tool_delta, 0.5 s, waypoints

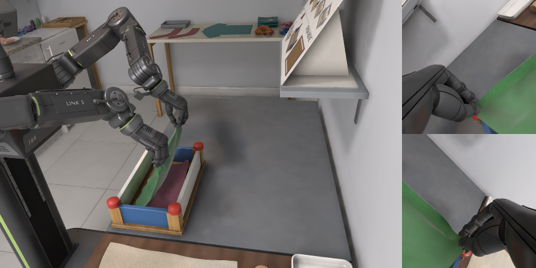R -152 509 709, 0 100 0, 99 0 -17, 0, tips 13 33 104, 19 43 106, 2 40 105, -10 38 102, -23 40 92. L -110 507 898, 0 100 0, -98 0 22, 0, tips 12 -31 105, 18 -42 105, 2 -42 106, -11 -39 103, -23 -39 92. Base. Camera 713, -4 52 85, 100 7 0

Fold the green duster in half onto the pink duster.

R499513530500500500500t504528485i497482491m502493496r500500500l501501500 L500486531500500500500t505467483i497517492m502510495r500500499l500499500 B500500500
